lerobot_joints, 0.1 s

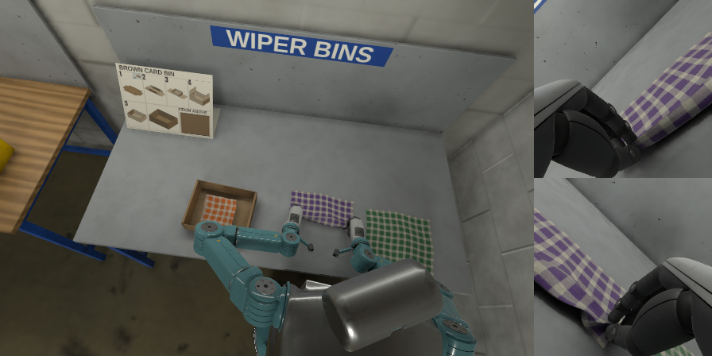R joints 40 25 -73 123 -17 -92 73, 446 -62 842, 33 0 -95, 95 0 33, 0, tips 16 41 123, 22 56 125, 4 57 124. L joints 56 51 -90 132 -9 -82 91, 446 170 841, 33 0 -94, -94 0 -33, 0, tips 16 -41 123, 21 -57 125, 4 -57 125. Torso joints 281. Base. Camera 29 257 1978, 44 5 -90, 21 -98 5
{"right_j1.pos": 39.7, "right_j2.pos": 25.5, "right_j3.pos": -72.6, "right_j4.pos": 123.4, "right_j5.pos": -16.5, "right_j6.pos": -92.2, "right_j7.pos": 73.1, "right_grip.pos": 0, "right_thumb_x.pos": 16.1, "right_thumb_y.pos": 41.2, "right_thumb_z.pos": 123.0, "right_index_x.pos": 21.5, "right_index_y.pos": 56.3, "right_index_z.pos": 124.7, "right_middle_x.pos": 4.2, "right_middle_y.pos": 56.6, "right_middle_z.pos": 124.3, "left_j1.pos": 56.3, "left_j2.pos": 50.7, "left_j3.pos": -89.9, "left_j4.pos": 132.2, "left_j5.pos": -8.7, "left_j6.pos": -81.7, "left_j7.pos": 91.2, "left_grip.pos": 0, "left_thumb_x.pos": 15.9, "left_thumb_y.pos": -41.5, "left_thumb_z.pos": 123.1, "left_index_x.pos": 21.1, "left_index_y.pos": -56.7, "left_index_z.pos": 124.8, "left_middle_x.pos": 4.5, "left_middle_y.pos": -57.1, "left_middle_z.pos": 124.6, "t1.pos": 281.2, "forward.pos": 0.0, "left.pos": 0.0, "turn_left.pos": 0.0}

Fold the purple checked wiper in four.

{"right_j1.pos": 39.6, "right_j2.pos": 25.4, "right_j3.pos": -72.8, "right_j4.pos": 123.7, "right_j5.pos": -16.8, "right_j6.pos": -92.6, "right_j7.pos": 73.1, "right_grip.pos": 13, "right_thumb_x.pos": 15.1, "right_thumb_y.pos": 32.2, "right_thumb_z.pos": 125.0, "right_index_x.pos": 20.6, "right_index_y.pos": 60.3, "right_index_z.pos": 124.9, "right_middle_x.pos": 4.6, "right_middle_y.pos": 61.1, "right_middle_z.pos": 125.4, "left_j1.pos": 56.1, "left_j2.pos": 50.9, "left_j3.pos": -89.9, "left_j4.pos": 132.6, "left_j5.pos": -8.9, "left_j6.pos": -81.9, "left_j7.pos": 91.2, "left_grip.pos": 13, "left_thumb_x.pos": 15.1, "left_thumb_y.pos": -33.0, "left_thumb_z.pos": 124.1, "left_index_x.pos": 21.1, "left_index_y.pos": -60.7, "left_index_z.pos": 125.8, "left_middle_x.pos": 4.5, "left_middle_y.pos": -61.1, "left_middle_z.pos": 125.6, "t1.pos": 281.2, "forward.pos": 0.0, "left.pos": 0.2, "turn_left.pos": 0.0}
